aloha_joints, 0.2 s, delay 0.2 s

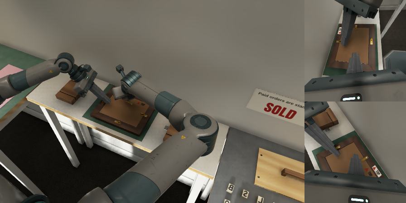R joints 83 25 -96 93 -109 51 23, 709 13 59, 33 42 -85, 78 -62 0, 0. L joints 52 33 -52 97 -103 73 -28, 655 70 55, 14 -60 -79, -97 -24 1, 0. Torso joints 727. Base. Camera 89 -417 897, 59 27 -76, 43 -90 2
[0.912, 0.581, -0.901, 1.700, -1.789, 1.270, -0.480, 0.00, 1.443, 0.440, -1.674, 1.628, -1.910, 0.890, 0.395, 0.00, 0.727, 0.000, 0.000, 0.000]

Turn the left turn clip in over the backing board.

[0.926, 0.654, -0.934, 1.780, -1.871, 1.347, -0.318, 0.01, 1.383, 0.479, -1.674, 1.623, -1.777, 0.793, 0.040, 0.00, 0.727, 0.000, 0.000, 0.000]
